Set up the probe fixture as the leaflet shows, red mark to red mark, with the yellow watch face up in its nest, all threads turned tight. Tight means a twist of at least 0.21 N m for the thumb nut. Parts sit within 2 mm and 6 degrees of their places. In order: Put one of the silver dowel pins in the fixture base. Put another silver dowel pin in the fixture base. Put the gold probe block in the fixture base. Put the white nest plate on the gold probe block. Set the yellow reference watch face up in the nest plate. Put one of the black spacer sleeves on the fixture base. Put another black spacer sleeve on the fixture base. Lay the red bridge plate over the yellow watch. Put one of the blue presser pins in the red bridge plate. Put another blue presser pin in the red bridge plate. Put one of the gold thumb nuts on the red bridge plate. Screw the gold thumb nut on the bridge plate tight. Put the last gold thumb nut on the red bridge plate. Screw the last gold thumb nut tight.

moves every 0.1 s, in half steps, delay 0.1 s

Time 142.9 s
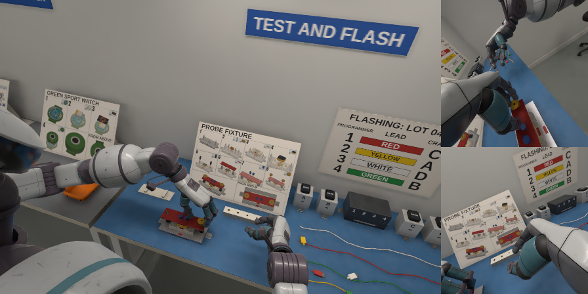C537 R535682392446560559574501567011t521536653i523581655m509554593e535680231 L487694407502600500405502531038t516466652i534408655m507407656e353669425

L555498523t501501500i500502500m501507499
L541500574i500499500m500501500
L491500577
L450500541t494493499
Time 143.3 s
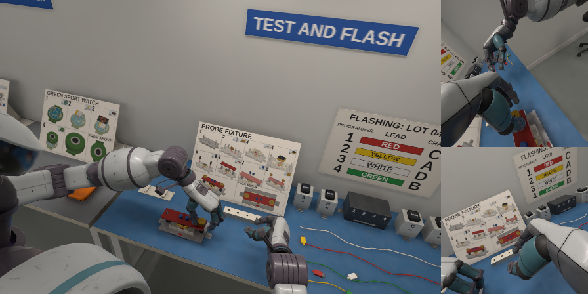C537 R535682392446560559574501567011t521536653i523581655m509554593e535680231 L495694407501600499405501532039t526476654i534416655m509416654e362670425

L439500474i500499500
L458500424t500499500
L504502420i500514498
L540504450t505504501i499509499
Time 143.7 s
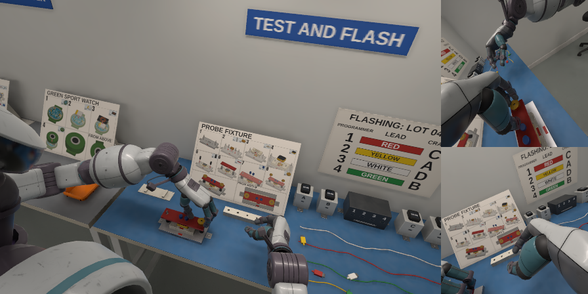C537 R535682392446560559574501567011t521536653i523581655m509554593e535680231 L487694406502600500405502531038t517466653i534409655m507407656e354669424

L555498523t501501500i500502500m501507498
L541500574t500501500i500499500m500501500
L492500575
L453500545t494493499
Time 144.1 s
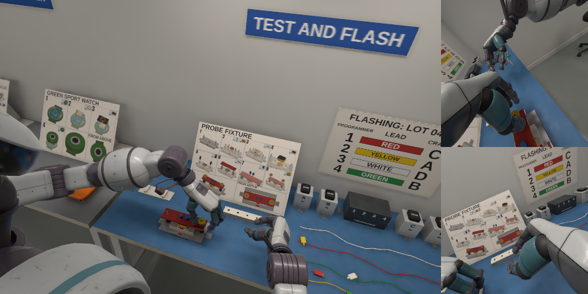C537 R535682392446560559574501567011t521536653i523581655m509554593e535680231 L495694407501600499405501532039t526475654i534416655m509416654e362670425

L449500496t498497499
L474500462t500499500
L499502458i500512499
L515502476i500513498
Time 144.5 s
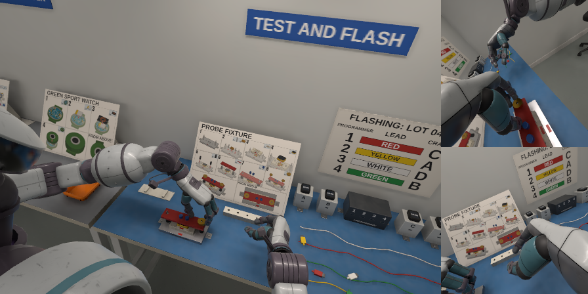C537 R535682392446560559574501567011t521536653i523581655m509554593e535680231 L488694411502600499405502531039t521469653i534404656m509415655e355669425

L517502488i499510498
Li500503499m501502499
Li500498501
Li500496501
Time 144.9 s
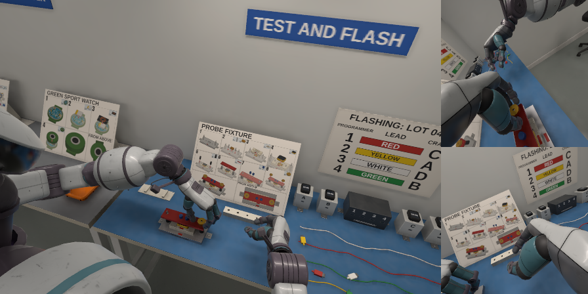C537 R535682392446560559574501567011t521536653i523581655m509554593e535680231 L490694406501600499405501532032t521469653i533419654m509415655e358670424

hold
Lm500499500
L503500499
L513500495
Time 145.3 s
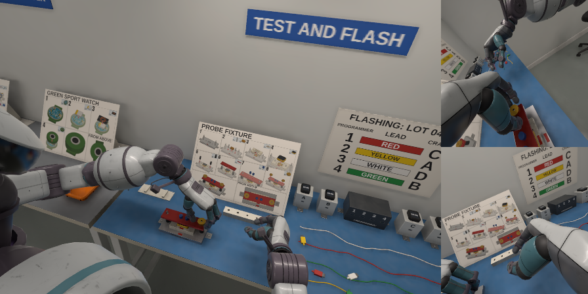C537 R535682392446560559574501567011t521536653i523581655m509554593e535680231 L490694406501600499405501532034t521469653i533415655m509415654e358670424

L524498496
L528498515e524492509
L520500538
L484500543t498494499
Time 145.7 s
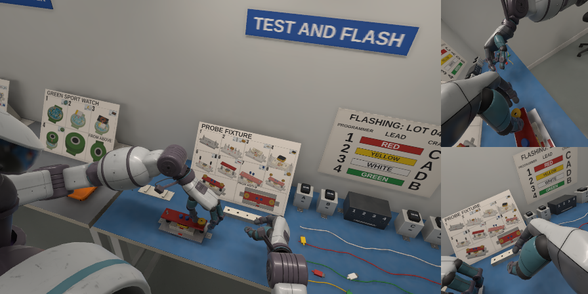C537 R535682392446561559574501567011t521536653i523581655m509554593e535680231 L494694405501600499405501532038t522473654i533415655m509414654e362670425

L447500524t499495499
L437500474t500499499
L458502424
L504504420t500501500i500514498
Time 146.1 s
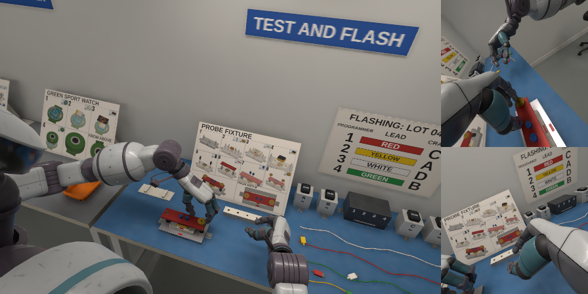C537 R535682392446560559574501567011t521536653i523581655m509554593e535680231 L488694411502600499405502531040t521468653i533403656m509414654e354668425

L541506448i500509499m501509499
L556498521i500502500m500507499
L541500574i500499500m500502500
L492500580
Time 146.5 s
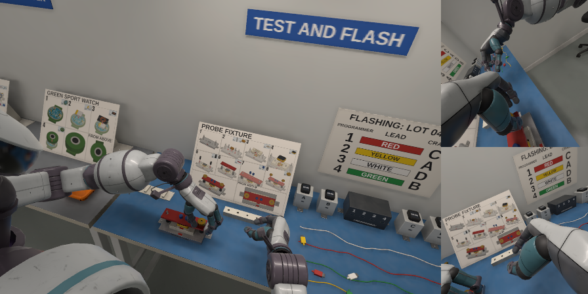C537 R535681392446560559574501567011t521536653i523581655m509554593e535680231 L493694402501600499405501532034t523470653i534417654m509415654e361671424

L452502553501498498500t491494499m500499500
L449502496501486498500t497497499
L473500457500474500500t499499500
L500502452499468502500i501511499
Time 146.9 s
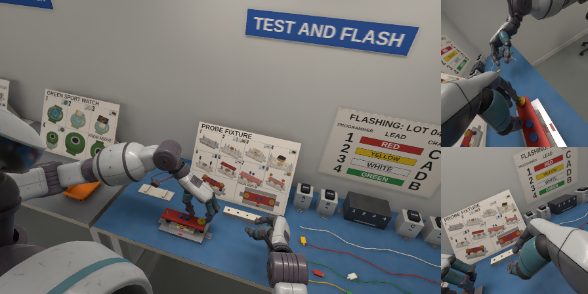C537 R535682393446561559574501567011t521536653i523581655m509554593e535680231 L489694412502600499404502527039t522469653i533406655m509415654e355669425

L516502470500468500500i501514498
L517500488500466500500i500510499
L508500497500468500500i500504499
L503500497500480500500i500498500
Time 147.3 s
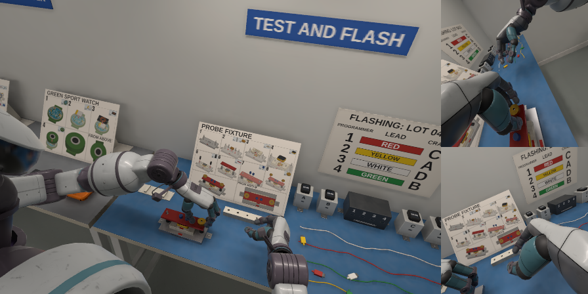C537 R535682392446560559574501567011t521536653i523581655m509554593e535680231 L490694406502600499400502507034t521469653i534416654m509414654e356674421

L501500498
Li500497501
hold
Lt501498500m500502500
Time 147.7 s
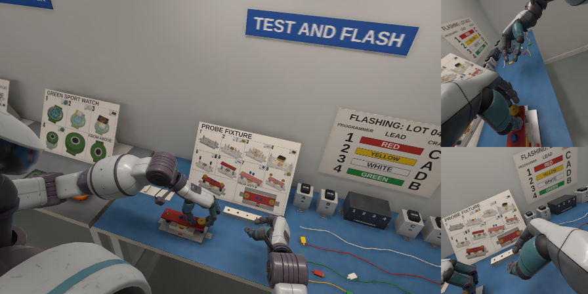C537 R535682392446560559574501567011t521536653i523581655m509554593e535680231 L491694406502600499400502495034t521469653i534415655m509414654e356676420

Lt501495500i500504500m500505500
Li500506500
Lt500496500m500505500
Lt500496500i500506500m500500499
L500500500500498500500i500506500m500499500
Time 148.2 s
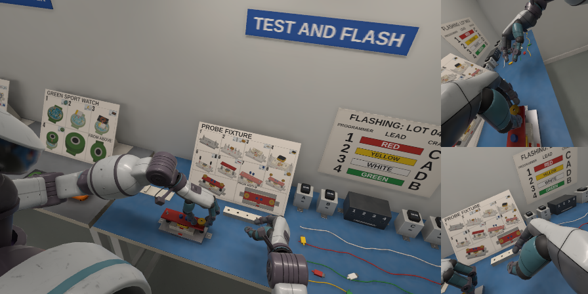C537 R535682392446560559574501567011t521536653i523581655m509554593e535680231 L491694406502600499400502495026t522465653i534419655m509418655e356676420

Lt500496500i499501500
Lt500496499i499504499m500503500
Lt501484495i498509497m499509497
Lt503474490i498516494m499514494
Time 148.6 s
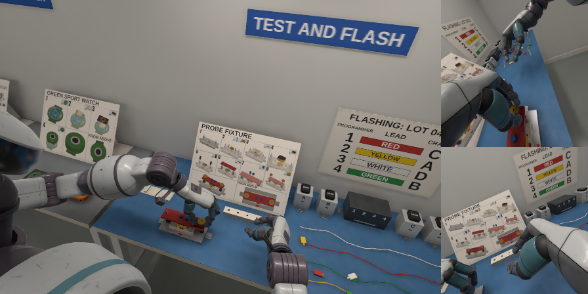C537 R535682392446560559574501567011t521536653i523581655m509554593e535680231 L491694406502600499400502494022t522462653i534422655m509418655e357676420

L500500500500504500500t503471489i497517494m499515494
L499500502500516500500i497517494
L499500502500530500500
L499500502500538500500
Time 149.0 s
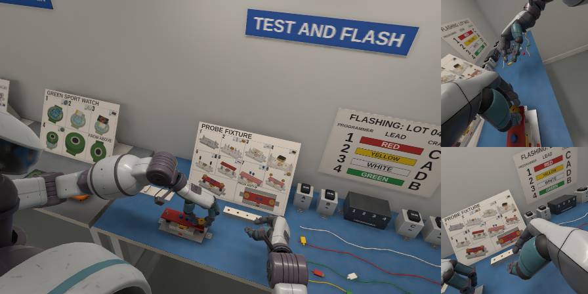C537 R535682392446560559574501567011t521536653i523581655m509554593e535680231 L491694405502600499400502496018t522460652i534423655m509420654e356675420

L499500502500540500500
L499498502500540500500
L501498503500540500500t498473490
L501498503500540500500
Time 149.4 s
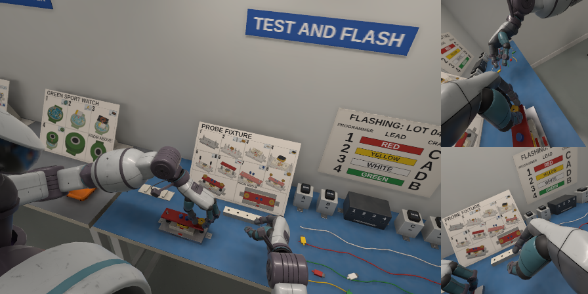C537 R535682392446561559574501567011t521536653i523581655m509554593e535680231 L490694406502600500403502526016t526459652i534424654m508421654e357671424

L501498503500540500500
L501498503500540500500t495473490
L501498503499542502500
L501498503499542502500t493473489
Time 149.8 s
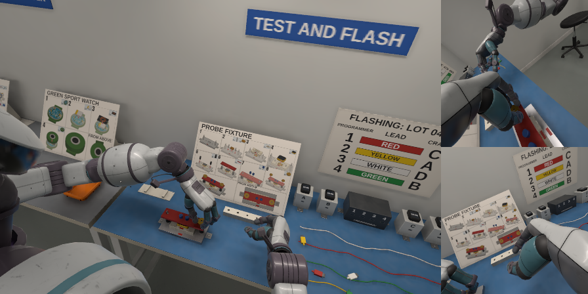C537 R535682392446561559574501567011t521536653i523581655m509554593e535680231 L490694406502600500414502551016t528459652i534424654m508421654e360667427

L502498501500542500500e531480514
L502498501500540500500t491474489
L502498501499538502500
L502498501499526502500
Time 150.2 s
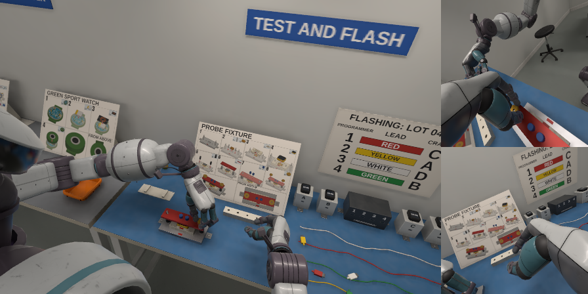C537 R535682392446561559574501567011t521536653i523581655m509554593e535680231 L490694406501600499430501571016t528459652i534424654m508421654e366664429

Lt490474489
L502498501500504500500
Lt488473489i498515495
hold
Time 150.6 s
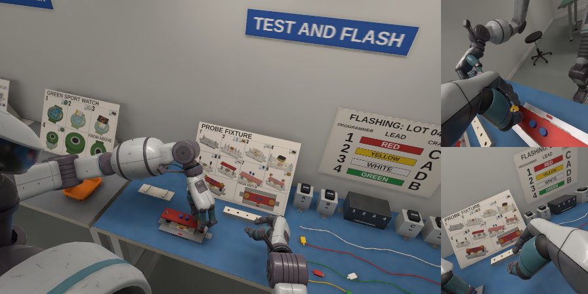C537 R535682392446560559574501567011t521536653i523581655m509554593e535680231 L490694407501600499440501580016t528459652i534424654m507421654e369663430

Lt492480493i498511496m501510496
Lt496493498i499504499m500503499
Lt500501500i499499500m500499500
hold
Lt499501500i499499500m500499500
Li500499500m500499500
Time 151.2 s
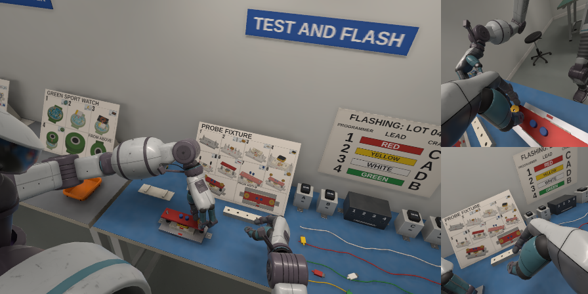C537 R535682392446560559574501567011t521536653i523581655m509554593e535680231 L491694407501600499441501580020t529461653i534422655m507419654e369663430

Lt499502500i500497500m500497500
Lt497507500i500492500m501493500
Lt494509500i499491499m501492500
Lt494507500i500494499m501496500
Lt496503500i500499500m501500500
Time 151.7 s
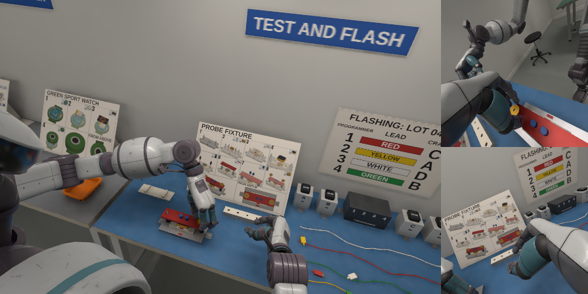C537 R535682392446560559574501567011t521536653i523581655m509554593e535680231 L491694407501600499441501581033t526467653i534416655m508413654e370663430

Lt498500500m501503500
hold
hold
hold
L494478499500498500500t499502500i500497500m500497500
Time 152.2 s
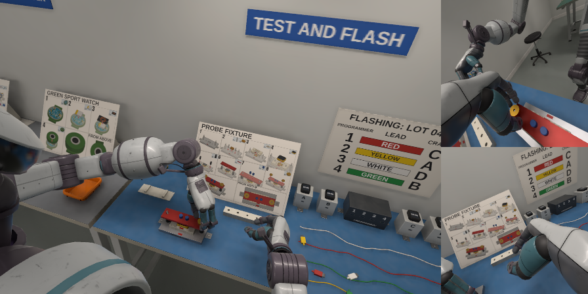C537 R535682392446560559574501567011t521536653i523581655m509554593e535680231 L491694407501600499441501581035t522470653i534414655m509414654e370663430

L483456503500494500500
L456442509502482501500i500498500
L430446514502472501500
L413450522500466500500t500501500
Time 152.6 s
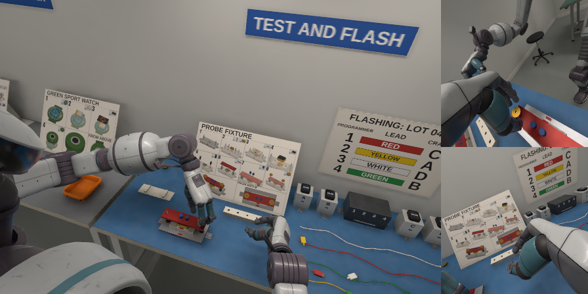C537 R535682392446560559574501567011t521536653i523581655m509554593e535680231 L487687407500600499436501577039t521471653i534412655m509412654e365660431

L407460530500464500500
L407474541499464502500
L413488550499464502500e386472485
L426496565500464500500e397470484
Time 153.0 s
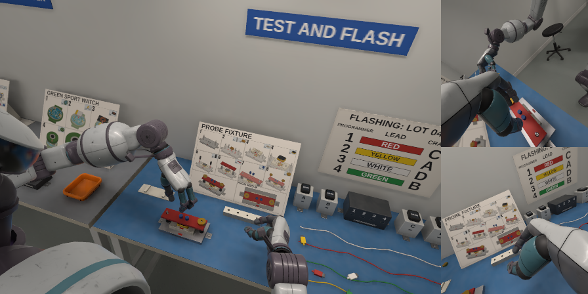C537 R535682392446560559574501567011t521536653i523581655m509554593e535680231 L468678414501600500419500558040t521472653i534412655m509411654e342656431

L439500580500464500500
L456498592500464500500
L466500599500464500500
L472502604500464500500
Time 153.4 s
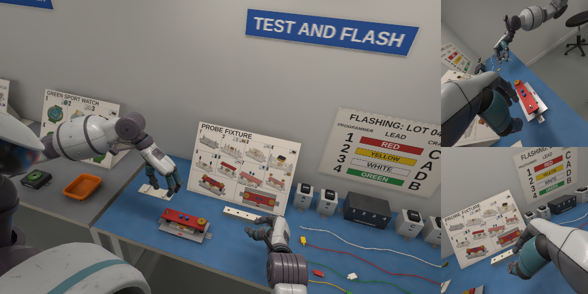C537 R535682392446560559574501567011t521536653i523581655m509554593e535680231 L455677430501600500406501535040t521472653i534412655m509411654e324651428

L476504606500462500500
L479508605500462500500
L480514605502464501500
L481520604503464499500
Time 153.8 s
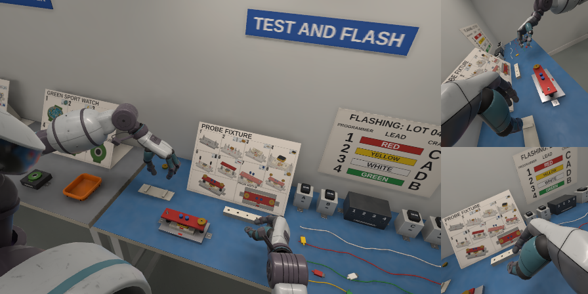C537 R535682392446560559574501567011t521536653i523581655m509554593e535680231 L450678449500600499401501512040t521472653i534412655m509411654e319648426

L484526603503464499500
L486530602502464501500
L487534600502464501500e511502505
L487534600503464499500
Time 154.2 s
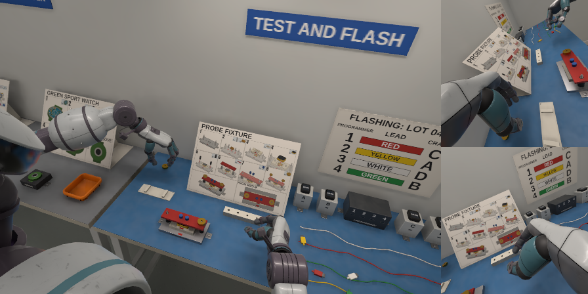C537 R535682392446561559574501567011t521536653i523581655m509554593e535680231 L446683473500600499402500483040t521472653i534412655m509411654e319649426

L487532595504466500500
L490524575504472502500
L495518550502480501500
L499510526503490499500
